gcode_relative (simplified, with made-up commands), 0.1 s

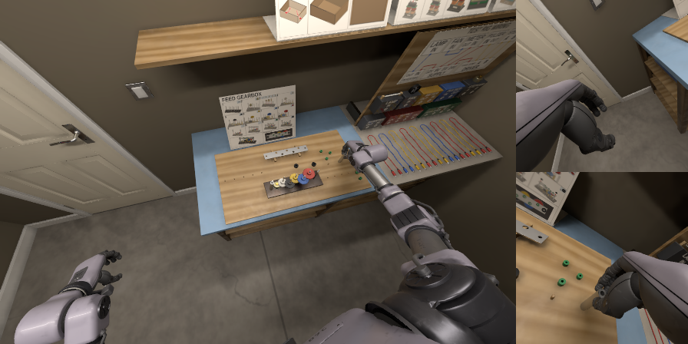R 441 -700 88, 8 -4 -100, 86 -50 9, 10, tips 15 33 124, 21 58 125, 5 59 125, -11 40 65, -27 38 59. L 441 390 206, 0 0 -100, -100 0 0, 44, tips 15 -18 124, 23 -76 126, 5 -76 125, -13 -76 122, -34 -77 109. Base. Head -29 62. Camera 216 -31 871, 41 -23 -88, -49 -87 0

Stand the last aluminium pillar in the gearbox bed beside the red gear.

T1 G91 G1 X-0.6 Y2.0 Z12.8 A0.0 B0.0 C0.0 S0.0
T1 M100 (thumb) 0.2 1.3 -0.5
T1 M100 (index) 0.0 -1.8 -0.2
T1 M100 (middle) 0.0 -1.1 -0.3
T1 M100 (ring) 0.0 0.0 -1.0
T1 M100 (little) 0.0 0.0 -1.3
T2 G91 G1 X0.0 Y0.0 Z0.0 A0.0 B0.0 C0.0 S43.9
